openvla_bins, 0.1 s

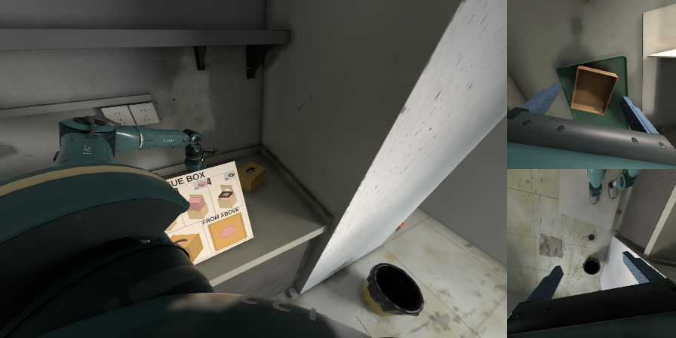R 383 180 146, 0 78 63, -75 -42 51, 110. L -240 44 770, -3 76 65, 0 65 -76, 110. Base. Head 41 39. Camera 1445, 0 -78 -63

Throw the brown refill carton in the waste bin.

128 128 128 128 128 128 255 122 130 128 126 130 128 254 128 128 128 128 128
